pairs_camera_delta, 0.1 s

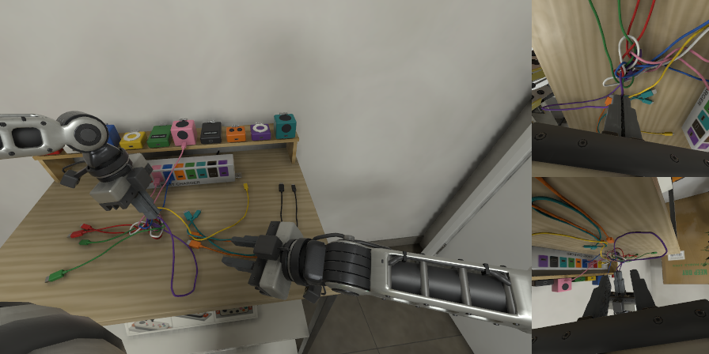R -59 140 439, -82 8 56, -33 74 -58, 30. L -253 78 517, 24 73 64, 9 -67 74, 2. Base. Head 25 42. Camera 504, 0 -74 -67

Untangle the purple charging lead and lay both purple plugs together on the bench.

R: position x=+1 y=+11 z=+4 rotation rx=-7.5 ry=+1.6 rz=+2.8 | L: position x=+0 y=+0 z=+0 grip=-2 | base forward=+0 left=+0 turn_left=+0.0
